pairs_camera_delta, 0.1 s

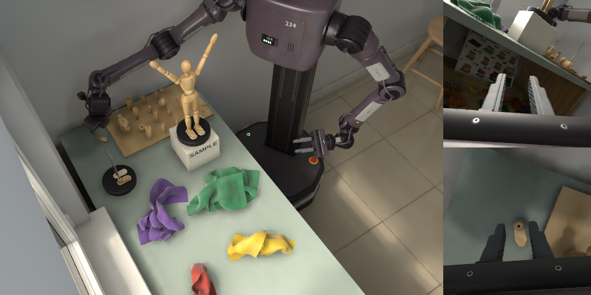R -495 -76 1775, -30 40 87, 54 -68 50, 31. L 311 -6 1843, -97 11 -20, -15 -97 17, 30. Base. Camera 2207, -2 -58 -82

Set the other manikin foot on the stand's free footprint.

R: position x=-1 y=+8 z=+12 rotation rx=+1.5 ry=-2.7 rz=-3.6 | L: position x=+0 y=+0 z=+0
